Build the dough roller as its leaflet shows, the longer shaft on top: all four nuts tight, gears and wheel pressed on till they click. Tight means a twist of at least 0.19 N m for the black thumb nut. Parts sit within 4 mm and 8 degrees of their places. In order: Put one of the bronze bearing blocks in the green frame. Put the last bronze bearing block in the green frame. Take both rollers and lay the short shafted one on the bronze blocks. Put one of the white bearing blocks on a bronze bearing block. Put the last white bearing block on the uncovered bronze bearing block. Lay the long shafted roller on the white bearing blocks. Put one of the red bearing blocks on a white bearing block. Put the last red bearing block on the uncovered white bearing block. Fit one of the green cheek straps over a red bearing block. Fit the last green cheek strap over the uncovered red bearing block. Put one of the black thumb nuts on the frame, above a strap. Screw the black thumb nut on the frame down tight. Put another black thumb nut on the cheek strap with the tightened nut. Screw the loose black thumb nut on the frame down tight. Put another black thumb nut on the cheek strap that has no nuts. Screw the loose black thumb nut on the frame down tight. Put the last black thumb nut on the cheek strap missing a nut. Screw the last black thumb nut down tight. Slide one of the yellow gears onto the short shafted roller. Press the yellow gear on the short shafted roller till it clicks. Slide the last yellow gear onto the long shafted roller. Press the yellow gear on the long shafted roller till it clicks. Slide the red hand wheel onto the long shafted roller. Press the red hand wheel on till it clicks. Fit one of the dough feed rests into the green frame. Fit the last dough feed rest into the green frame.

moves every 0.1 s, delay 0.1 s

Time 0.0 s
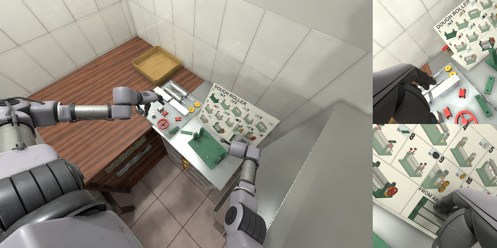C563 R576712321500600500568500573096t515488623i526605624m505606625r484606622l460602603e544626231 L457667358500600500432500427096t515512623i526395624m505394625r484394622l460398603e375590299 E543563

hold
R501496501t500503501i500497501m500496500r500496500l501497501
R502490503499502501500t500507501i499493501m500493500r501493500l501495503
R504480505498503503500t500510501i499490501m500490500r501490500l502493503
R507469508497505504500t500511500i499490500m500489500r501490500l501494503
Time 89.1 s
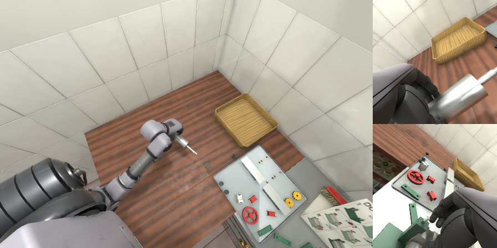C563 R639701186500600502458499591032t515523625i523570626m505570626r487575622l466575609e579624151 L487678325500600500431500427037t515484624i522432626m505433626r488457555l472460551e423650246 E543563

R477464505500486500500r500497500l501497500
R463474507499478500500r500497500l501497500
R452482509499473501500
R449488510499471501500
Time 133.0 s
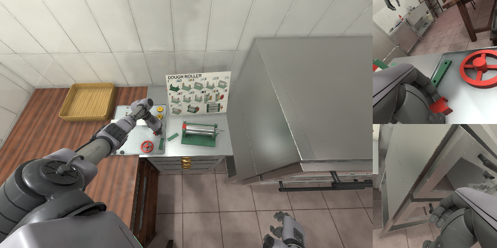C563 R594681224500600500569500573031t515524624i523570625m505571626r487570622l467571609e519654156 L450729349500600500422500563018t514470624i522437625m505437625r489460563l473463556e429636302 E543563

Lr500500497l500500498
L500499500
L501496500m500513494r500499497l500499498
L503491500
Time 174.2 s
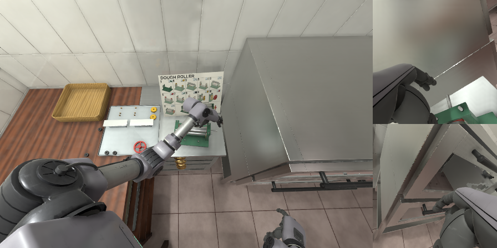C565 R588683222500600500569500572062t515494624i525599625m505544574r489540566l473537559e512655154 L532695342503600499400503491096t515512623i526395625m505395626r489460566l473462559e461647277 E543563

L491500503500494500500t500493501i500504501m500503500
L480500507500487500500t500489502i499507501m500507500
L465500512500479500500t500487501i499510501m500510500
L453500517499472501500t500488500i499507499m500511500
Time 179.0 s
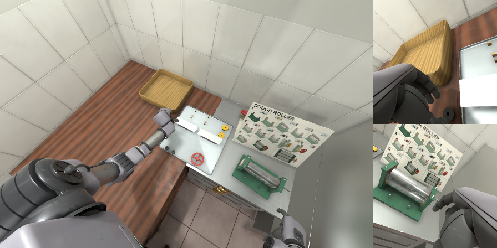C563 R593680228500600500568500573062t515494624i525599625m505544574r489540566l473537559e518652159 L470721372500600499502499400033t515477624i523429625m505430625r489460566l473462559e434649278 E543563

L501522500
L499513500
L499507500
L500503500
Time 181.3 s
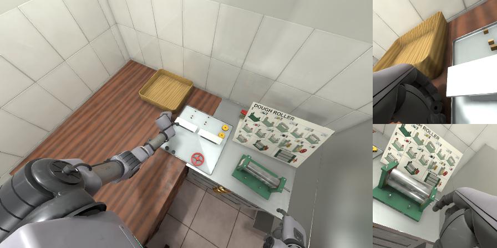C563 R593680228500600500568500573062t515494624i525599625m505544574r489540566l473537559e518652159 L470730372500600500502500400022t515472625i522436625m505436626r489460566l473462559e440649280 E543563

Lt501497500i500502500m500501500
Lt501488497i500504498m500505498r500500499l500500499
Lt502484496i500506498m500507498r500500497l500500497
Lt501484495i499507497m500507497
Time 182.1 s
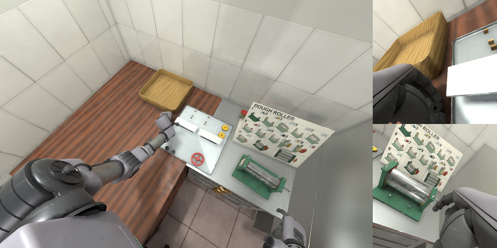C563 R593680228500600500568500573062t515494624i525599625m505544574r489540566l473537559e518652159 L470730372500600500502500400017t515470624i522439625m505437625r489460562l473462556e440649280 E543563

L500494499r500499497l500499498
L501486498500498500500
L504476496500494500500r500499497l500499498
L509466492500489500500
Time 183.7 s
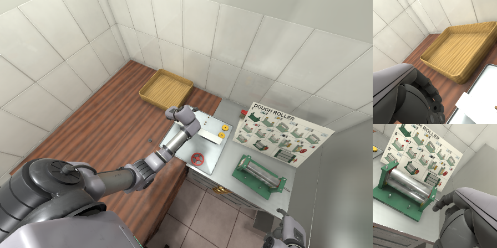C563 R593680228500600500568500573062t515494624i525599625m505544574r489540566l473537559e518652159 L485691358500600500565500424017t514470624i522439625m505437625r488457555l472460551e456650271 E543563

B500498496
B501493486
B503485472
B504477458
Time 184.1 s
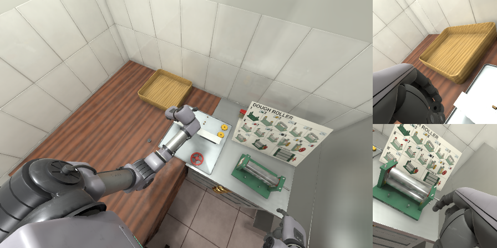C563 R594680227500600500569500573062t515494624i525599625m505544574r489540566l473537559e518652158 L486691358500600500564500423017t515470624i522439625m505437625r488457555l472460551e457650271 E543563

B505471446
B505467438
B505463431
B505462428
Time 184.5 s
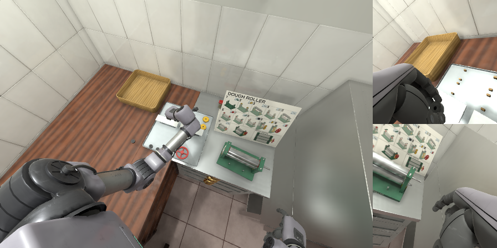C563 R595682224500600500570500571062t515494624i525599625m505544574r489540566l473537559e518654156 L490693357500600500563500422017t515470624i522439626m505437625r488457555l472460551e459651271 E543563

B505462428
B504464432
B504467437
B504472446
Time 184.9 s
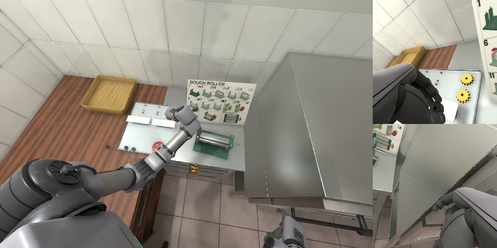C563 R598681225500600500570500571062t515494624i525599625m505544574r489540566l473537559e521653157 L493692358500600500563500422017t515470624i522439625m505437625r488457555l472460551e461651272 E543563

B504478458
B503485472
B501493486
hold
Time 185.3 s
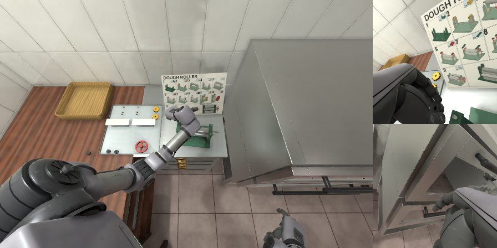C565 R589683220500600500570500572062t515494624i525599625m505544574r489540566l473537559e512655153 L483694353500600500563500423017t515470624i522439625m505437625r488457555l472460551e453653267 E543563

hold
hold
hold
hold
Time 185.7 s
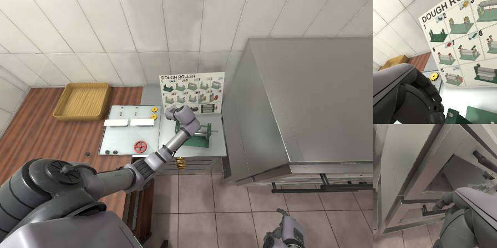C565 R588683222500600500569500572062t515494624i525599625m505544574r489540566l473537559e512655154 L481694354500600500564500423017t515470624i522439625m505437625r488457555l472460551e451653267 E543563

L502502500
L505504500500501500500
L506506500501502500500
L506508500
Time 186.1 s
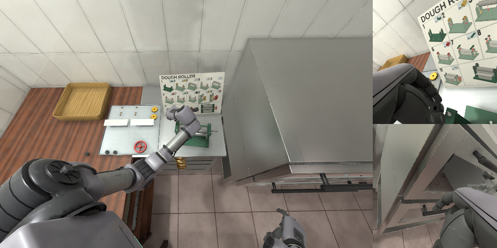C565 R588683222500600500569500572062t515494624i525599625m505544574r489540566l473537559e512655154 L482695354500600500563500423017t515470624i522439626m505437625r488457555l472460551e452653267 E543563

L504509500
L503508501500501499500
L501507500
L499506499500500500500
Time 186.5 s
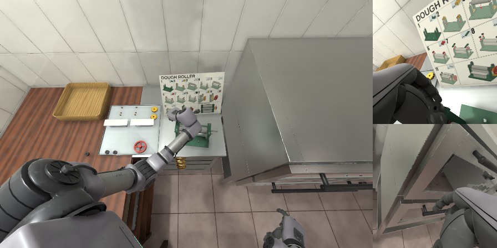C565 R588683222500600500569500572062t515494624i525599625m505544574r489540566l473537559e512655154 L484699354500600501562500421017t515470624i522439626m505437625r488457555l472460551e453653266 E543563

L500505500
hold
L500502500t502480493i499511496m500510496
Lt502478492i499512495m500511495
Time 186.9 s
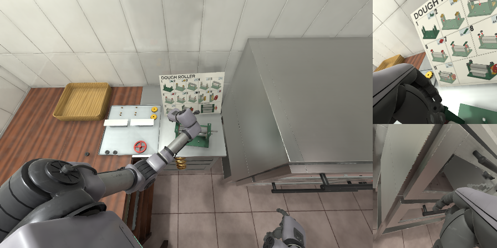C565 R588683222500600500569500572062t515494624i525599625m505544574r489540566l473537559e512655154 L484701354500600501562500421017t515470624i522439625m505437625r488457555l472460551e453653266 E543563

L500501499t502480493i499510496m500509496
Lt503477492i499511496m500510496
Lt502482494i499509497m500508497
Lt500494499i500503499m500503499
Lt500501500i500501500m500500499
Li500499500m500499500
Lt500501500
Lt500501500i500499500m500499500
Lt500503500i500498500m500497500
Lt500507500i501492500m500493500r500501503l500501502
Li501489499m500492500r500501505l501502505
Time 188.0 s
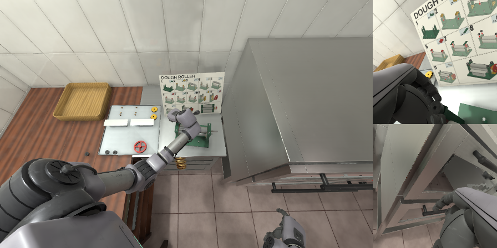C565 R588683222500600500569500572062t515494624i525599625m505544574r489540566l473537559e512655154 L484701354500600501562500421022t514473624i522437625m505435625r488457555l472460551e453653266 E543563

Lt500504500i501492500m500495500r500501505l501502506
Li500497500r500501505l501502506
Lr500501505l500501504
Lt501500500i500501500r500501504
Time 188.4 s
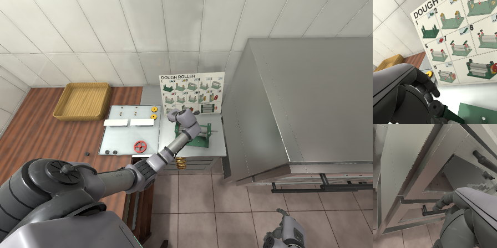C565 R588683222500600500569500572062t515494624i525599625m505544574r489540566l473537559e512655154 L484701354500600500562500421036t514478624i523427625m505428625r488458561l473462557e453653266 E543563

Lr500501503l500500501
L498500501r500501502l500500501
L489499502
L480499503
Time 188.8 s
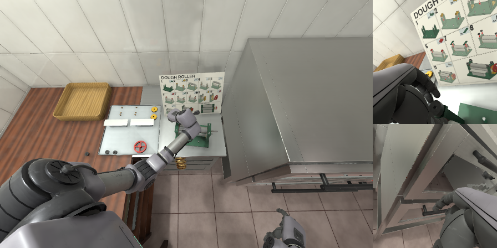C565 R588683222500600500569500572062t515494624i525599625m505544574r489540566l473537559e512655154 L484701354501600501562500421036t515478624i523428625m505428625r489459566l473463559e453653266 E543563

L480499506
L485499510
L491499515t500495499
L498499517t501493499
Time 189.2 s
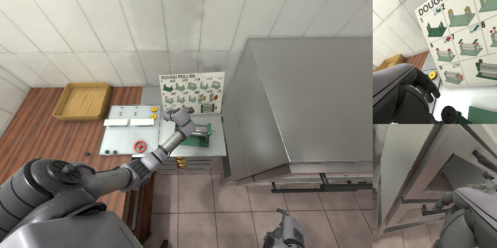C565 R588683222500600500569500572062t515494624i525599625m505544574r489540566l473537559e512655154 L477701356501600500562500421041t514484625i523428625m505428625r489460566l473463560e446654268 E543563

L506499516500500500500t503492499
L513499513t505493500
L518500506t506498501
L518501498t505502501
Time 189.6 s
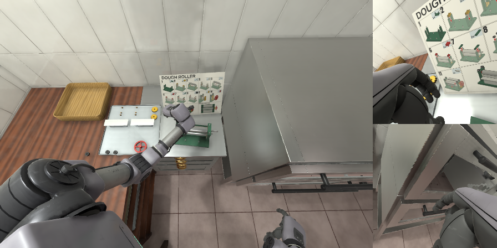C565 R588683222500600500569500572062t515494624i525599625m505544574r489540566l473537559e512655154 L477700362500600500562500421031t513473623i523428625m505428625r489460566l473463560e449652273 E543563

L513501491t503504501
L509501486t501506501
L502501483t498508501
L495501484t497507501
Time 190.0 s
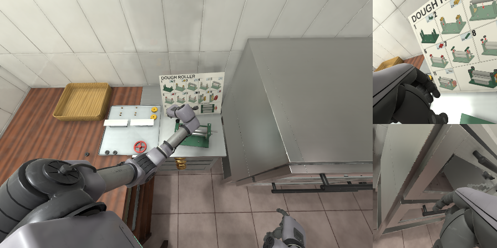C564 R588683222500600500569500572062t515494624i525599625m505544574r489540566l473537559e512655154 L483700360500600500562500421030t519473624i523428625m505428625r489460566l473463560e453652271 E543563

L488501488t495507501
L484502493t493504500
L483501502t493500500
L485500509t495496499
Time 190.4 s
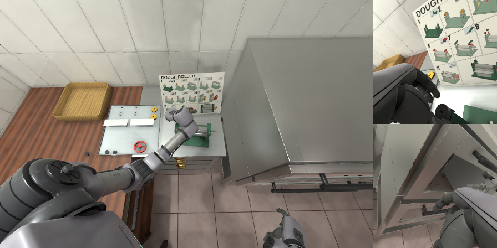C565 R588683222500600500569500572062t515494624i525599625m505544574r489540566l473537559e512655154 L480701355501600500562500422041t517484625i523428625m505428625r489460566l473463560e449653267 E543563

L491499514
L499499515t501494499
L506499515t502495500
L512499512t505495500
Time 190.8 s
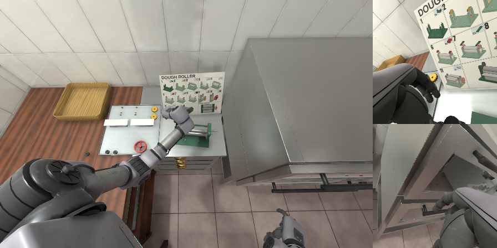C565 R588683222500600500569500572062t515494624i525599625m505544574r489540566l473537559e512655154 L476701359500600500562500421039t509482624i523428625m505428625r489460566l473463560e446653271 E543563

L517500506t507497500
L519501498t506501501
L515502490t505504501
L510502485t503507501
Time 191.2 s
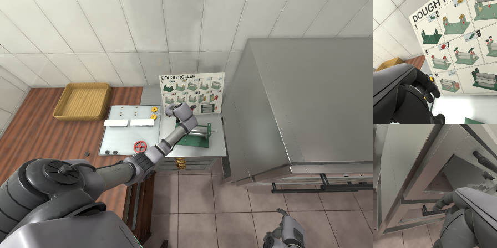C564 R588683222500600500569500572062t515494624i525599625m505544574r489540566l473537559e512655154 L481700363500600500562500421029t515471623i523428625m505428625r489460566l473463560e452651274 E543563

L502502483t500509501
L495502483t497509501
L488502487t495508501
L484502492t494504501
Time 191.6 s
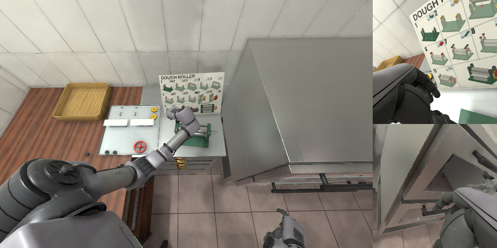C565 R588683222500600500569500572062t515494624i525599625m505544574r489540566l473537559e512655154 L483700357501600501562500421036t521478624i523428625m505428625r489460566l473463560e452652269 E543563

L483501501t494500500
L485500508t495496500
L491500513t498494499
L498500515t500492499
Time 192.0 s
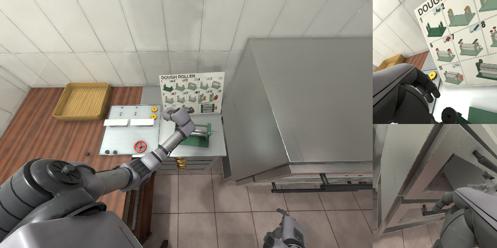C565 R588683222500600500569500572062t515494624i525599625m505544574r489540566l473537559e512655154 L476701357500600500562500421043t513486625i523428625m505428625r489460566l473463560e446653268 E543563

L506499515t503491499
L512499512t505492500
L517499506t507496500
L518500498t507500501
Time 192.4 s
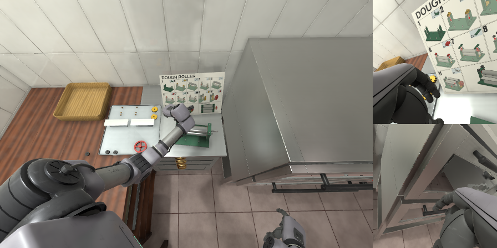C565 R588683222500600500569500572062t515494624i525599625m505544574r489540566l473537559e512655154 L477701362500600500562500421032t510475623i523428625m505428625r489460566l473463560e449652273 E543563

L515501490t505504501
L510502485t503506501
L503502483t500509501
L495502483t498510501
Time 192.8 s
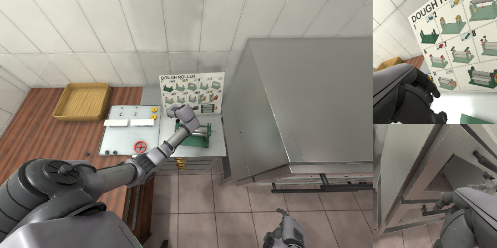C564 R588683222500600500569500572062t515494624i525599625m505544574r489540566l473537559e512655154 L483700360500600500562500421028t519471623i523428625m505428625r489460566l473463560e453651271 E543563

L488502487t496509501
L483503491t493506501
L483502500t492501500
L486500508t494496500
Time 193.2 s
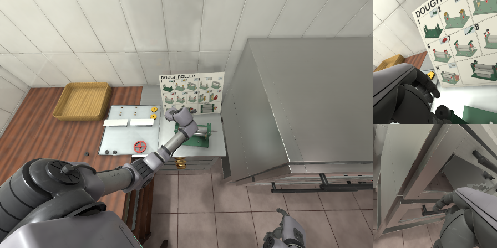C565 R588683222500600500569500572062t515494624i525599625m505544574r489540566l473537559e512655154 L480701355501600500562500421043t519485625i523428625m505428625r489460566l473463560e449653267 E543563

L491499514t497494499
L498500515t500492499
L506500514t502491499
L512499512t505492500
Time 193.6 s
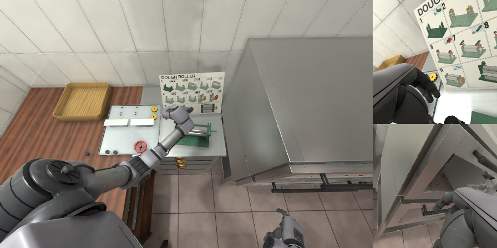C565 R588683222500600500569500572062t515494624i525599625m505544574r489540566l473537559e512655154 L476701359500600500562500421041t509484624i523428625m505428625r489460566l473463560e446653271 E543563

L517499506t507495500
L519500498t507500501
L515502490t505503501
L510502486t503507502
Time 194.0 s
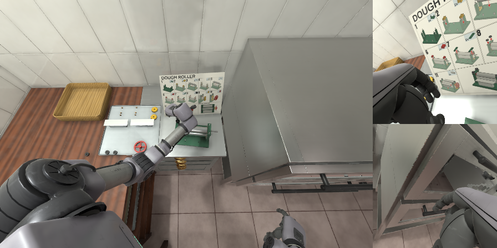C564 R588683222500600500569500572062t515494624i525599625m505544574r489540566l473537559e512655154 L481701362500600500562500421028t514471623i523428625m505428625r489460566l473463560e452651273 E543563

L503502482t501509502
L497502482t498510502
L495503488t495510501
Lt493507500
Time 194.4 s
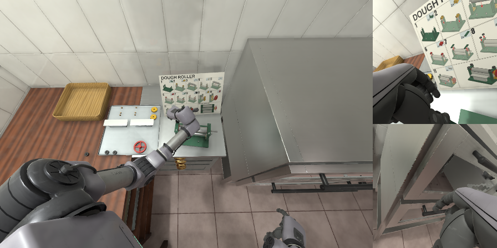C564 R588683222500600500569500572062t515494624i525599625m505544574r489540566l473537559e512655154 L483701357501600501562500421034t522476625i523428625m505428625r489460566l473463560e452652269 E543563

Lt493503499
Lt495499499
Lt498497499
Lt501496500
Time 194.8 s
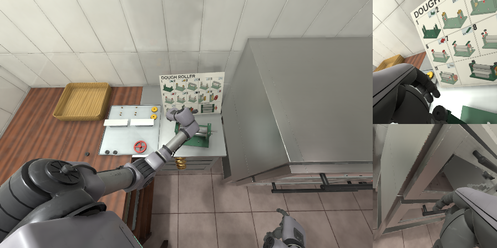C565 R588683222500600500569500572062t515494624i525599625m505544574r489540566l473537559e512655154 L482701356500600500562500421041t514483625i523428625m505428625r489460566l473463560e451653268 E543563

L497500499t502495500
L490500497t502495500
L485500499
L484500505t500494499
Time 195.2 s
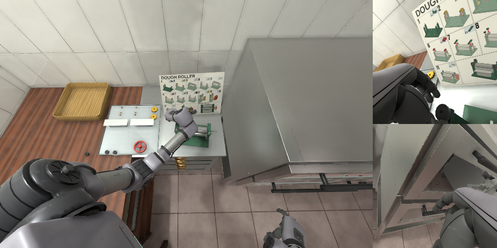C565 R588683222500600500569500572062t515494624i525599625m505544574r489540566l473537559e512655154 L480701355501600500562500421040t515482625i523428625m505428625r489460566l473463560e450653267 E543563

L488500512t500493499
L494499516t501492499
L502499517t502492499
L509499515t504493499
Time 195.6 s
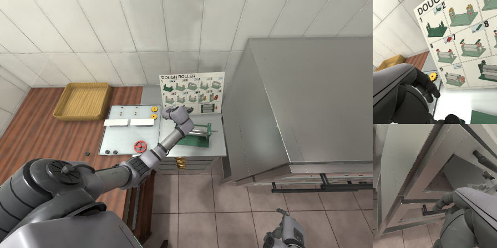C565 R588683222500600500569500572062t515494624i525599625m505544574r489540566l473537559e512655154 L475701359500600500562500421036t512478624i523428625m505428625r489460566l473463560e446653270 E543563

L515499509t505497500
L518500501t504501501
L515501495t502503501
L511501489t500505501
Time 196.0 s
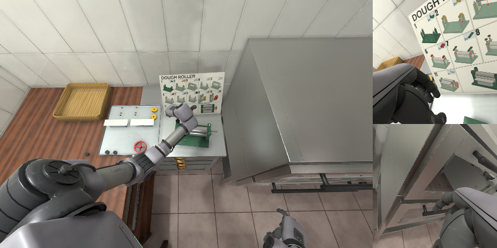C565 R588683222500600500569500572062t515494624i525599625m505544574r489540566l473537559e512655154 L481701362500600500562500421029t517471623i523428625m505428625r489460566l473463560e451651273 E543563

L505501485t499507501
L498502483t497509501
L491502485t496509501
L485502490t493508501
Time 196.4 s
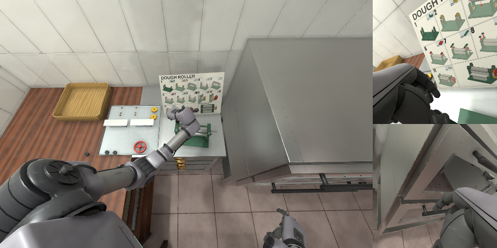C564 R588683222500600500569500572062t515494624i525599625m505544574r489540566l473537559e512655154 L483701357501600500562500421034t521477624i523428625m505428625r489460566l473463560e452652269 E543563

L484501493t493503500
L490500493t494499500
L502500494t499497499
L517499499t501496499
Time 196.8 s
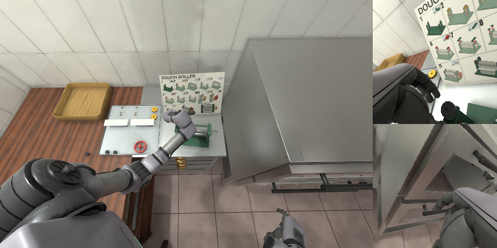C565 R588683222500600500569500572062t515494624i525599625m505544574r489540566l473537559e512655154 L478701353500600500562500421040t513482625i523428625m505428625r489460566l473463560e448654266 E543563

L519499502
L510499502t502498500
hold
L500500500
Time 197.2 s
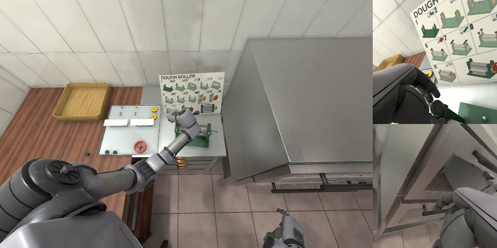C565 R588683222500600500569500572062t515494624i525599625m505544574r489540566l473537559e512655154 L484701353500600500562500421036t515478624i523428625m505428625r489460566l473463560e453653266 E543563

hold
L500500500500496500500
L499500501500488500500
L499500501500476500500
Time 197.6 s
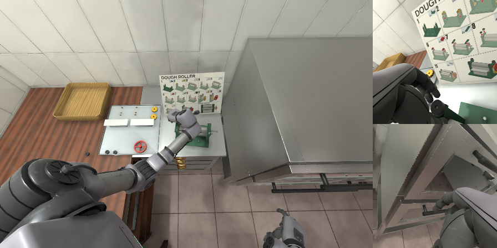C565 R588683222500600500569500572062t515494624i525599625m505544574r489540566l473537559e512655154 L484701353500600500565500424036t515478624i523428625m505428625r489460566l473463560e453653266 E543563

L500500501500462500500
L500500501499454500500
L500499502499451500500
L499499501499450501500
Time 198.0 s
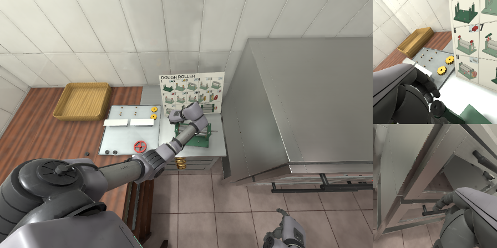C565 R588683222500600500569500572062t515494624i525599625m505544574r489540566l473537559e512655154 L484701354501600500596499472036t515478624i523428625m505428625r489460566l473463560e462647276 E543563

L499499500499451501500
L499499500500455501500
L499499501500467500500
L499500500499480500500
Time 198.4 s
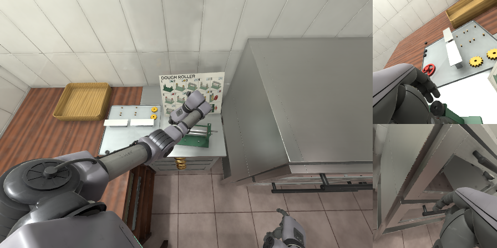C565 R588683222500600500569500572062t515494624i525599625m505544574r489540566l473537559e512655154 L484701354500600501592500538036t515478624i523428625m505428625r489460566l473463560e471635292 E543563

L499500500499491500500
L500500500
hold
hold
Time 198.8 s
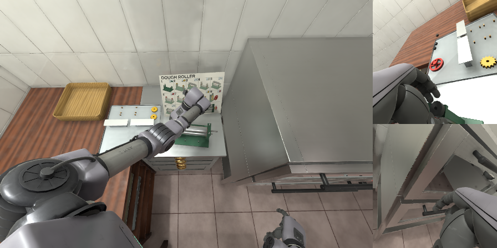C565 R588683222500600500569500572062t515494624i525599625m505544574r489540566l473537559e512655154 L483701354500600500587500550036t515478624i523428625m505428625r489460566l473463560e473630297 E543563

hold
hold
hold
L499500500
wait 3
Lt500499500i500501500m500501500
Lt500496500i500504500m500504500
hold
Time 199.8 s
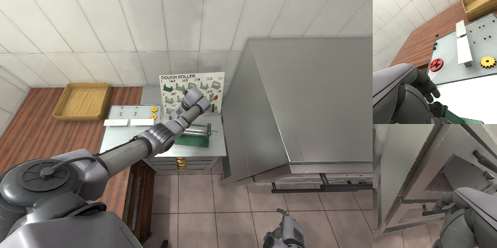C565 R588683222500600500569500572062t515494624i525599625m505544574r489540566l473537559e512655154 L483701354500600500587500550035t515478624i523428625m505428625r489460566l473463560e472631297 E543563

Lt500496500i500504500m500504500
Lt500497500i500504500m500504500
Lt500497500i500504500m500504500
Lt500497500i500504500m500504500
